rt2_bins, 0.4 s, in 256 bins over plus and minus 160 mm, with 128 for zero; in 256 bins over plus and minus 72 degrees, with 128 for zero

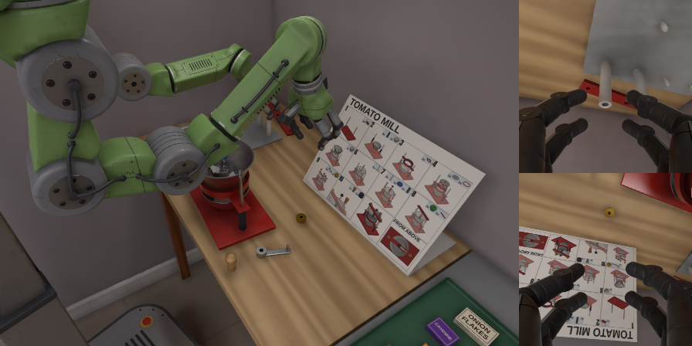R 523 -303 303, 31 0 -95, 0 100 0, 43, tips 19 -29 146, 18 30 146, -18 30 146, -18 -30 146. L 744 56 123, 50 0 -87, -1 100 0, 41, tips 19 29 146, 18 -28 147, -18 -28 146, -18 28 146. Base. Camera -75 -698 794, 55 52 -65, 69 -72 0

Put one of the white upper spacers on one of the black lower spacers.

0 128 128 128 128 128 128 167 128 128 128 128 128 128 128 128 128 128 128 128 130 128 113 128 128 128 170 128 128 128 128 128 128 128 128 128 128 128 128 128 128 128
